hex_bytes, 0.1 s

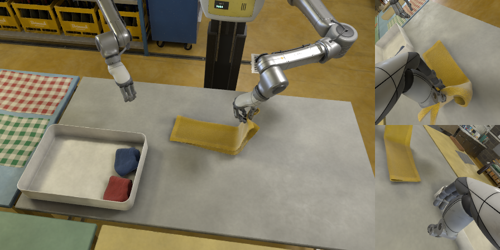R -255 899 887, 0 100 0, 52 0 -86, 44, tips 14 20 134, 24 81 136, 6 81 135, -12 81 131. L 244 885 745, 20 98 -5, 95 -21 -23, 3, tips 15 -33 136, 24 -52 135, 3 -52 135, -11 -50 131. Base. Camera 1065, 1 79 62, 100 -1 0

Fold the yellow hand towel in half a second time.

8008008008008008009318008008008008008008008008008008008007FD72E7977CD815803FFF800800800800800800800800800800800800800800800
